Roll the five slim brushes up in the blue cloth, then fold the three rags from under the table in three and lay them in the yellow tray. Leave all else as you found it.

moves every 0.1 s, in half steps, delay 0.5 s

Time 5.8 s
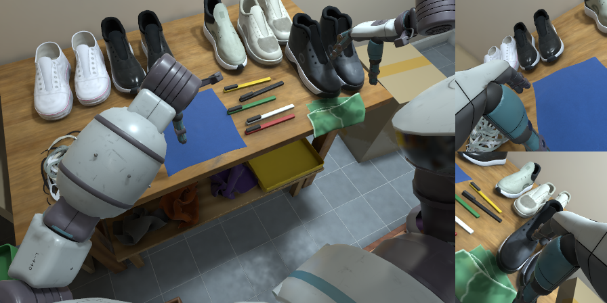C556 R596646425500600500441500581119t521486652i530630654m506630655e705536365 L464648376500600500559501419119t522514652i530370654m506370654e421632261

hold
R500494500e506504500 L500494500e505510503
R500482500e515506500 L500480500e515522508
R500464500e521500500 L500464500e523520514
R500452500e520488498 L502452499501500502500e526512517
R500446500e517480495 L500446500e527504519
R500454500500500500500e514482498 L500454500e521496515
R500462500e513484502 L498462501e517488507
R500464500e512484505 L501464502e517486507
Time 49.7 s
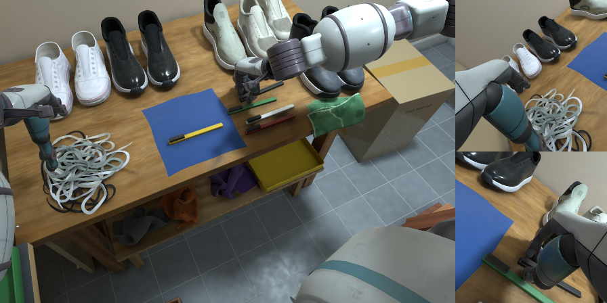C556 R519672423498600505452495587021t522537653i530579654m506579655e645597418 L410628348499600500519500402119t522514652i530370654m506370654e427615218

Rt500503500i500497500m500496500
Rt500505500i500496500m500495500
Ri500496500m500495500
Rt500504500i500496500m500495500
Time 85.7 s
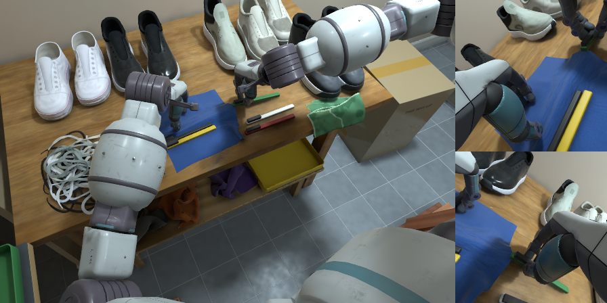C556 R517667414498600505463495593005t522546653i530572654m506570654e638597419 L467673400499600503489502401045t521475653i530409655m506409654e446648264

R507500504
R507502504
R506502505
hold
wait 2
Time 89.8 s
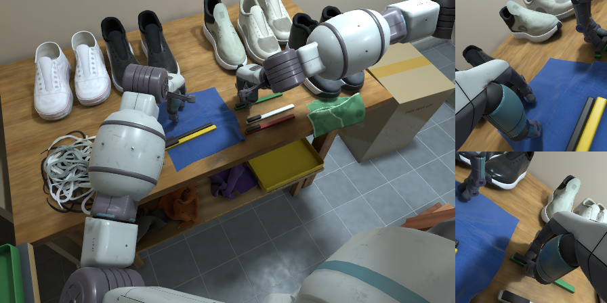C556 R519672415499600505463495593006t522545653i529573654m506570653e639598419 L465671405499600503489503401039t521471654i530413655m506411654e446647269

Ri500505500 L482490476500480500500t500495500i500506500m500505500
Rt500496500i500501500 L484488475500478500500t500495500i500506500m500505500
L484488475500478500500t500495500i500506500m500505500
L484488475500480500500t500495500i500506500m500505500
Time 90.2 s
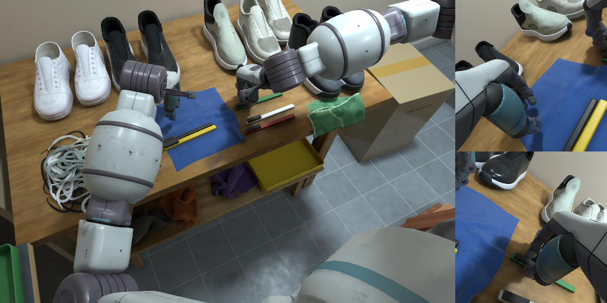C556 R519672415498600505463495593010t522543653i529575654m506572654e639599419 L462666401499600503503503400024t522464654i530420655m506418654e444646265

L482490474498480501500t500495500i500506500m500505500
L484490475499480502500t500494500i500506500m500505500
L488492481501484502500t500494500m500505500
L492494488500490500500i500502499m500505500
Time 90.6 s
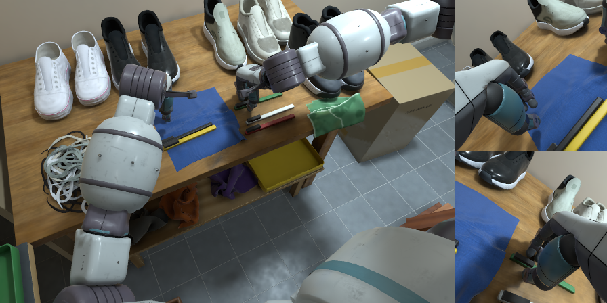C556 R519672415498600505463495593024t521536653i529581654m506580654e639599419 L458664395499600503518503402012t522458654i530428655m506425654e443646260

Lt500496499i500503499m500501500
L498500499500498500500t500496499m500501500
Ri501500500 Li500503499
Lt500497499
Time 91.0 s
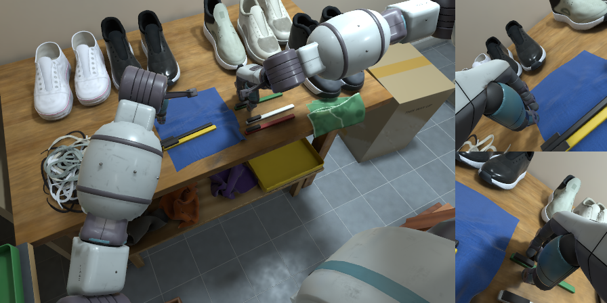C556 R519672415498600505463495593024t521536653i529580654m506580654e639599419 L455662391498600503531503405000t522453654i530434655m506430655e443647258

hold
hold
hold
hold
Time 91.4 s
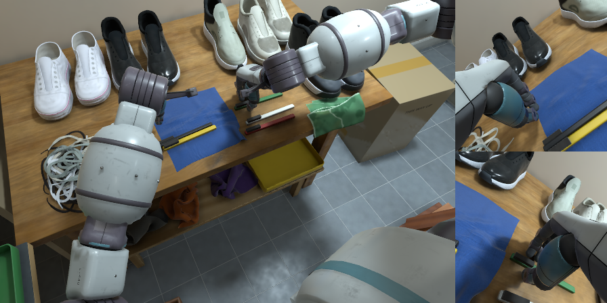C556 R519672415498600505463495593024t521536653i529580654m506580654e639599419 L454661389498600503535504407000t522450654i530434655m506433655e443647256

hold
Lt500497499
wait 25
Li500502499
hold
hold
Lt500497499i500503499
hold
hold
L498500492500496500500
R498500499 L497500482500490500500
R495500497500498500500 L493502471500482500500
R493500498 L491502463500476500500
R493500498 L489502457500474500500
R493500498 L491504457498474501500e500502473
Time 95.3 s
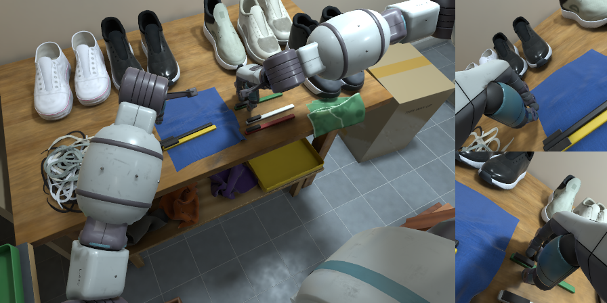C556 R519672415498600505463495593024t521536653i530580654m506580654e639599419 L453661388498600503536504407000t521449653i530434655m506434655e443647256

R493500498500498500500 L489504457498474501500t500497499
R493500498 L489504457500472500500
R493502498 L493512462500476500500
R493500498 L496524472498482501500
